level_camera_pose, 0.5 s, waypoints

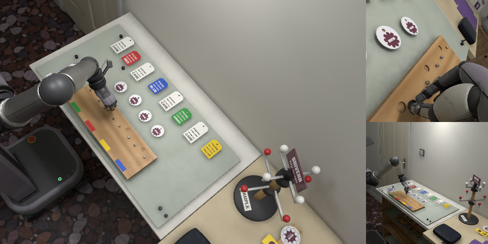R -153 1234 628, 0 100 0, 64 0 -77, 0, tips 13 32 105, 14 47 106, 5 36 61, -8 34 54. Base. Camera 1314, 10 90 42, 99 -11 0
R462809407500600500564500423000t500500500i500500500m500500500r500500500 B500500500

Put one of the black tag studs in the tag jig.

R462814407500600501564500423000t500503499i500497500r500500501
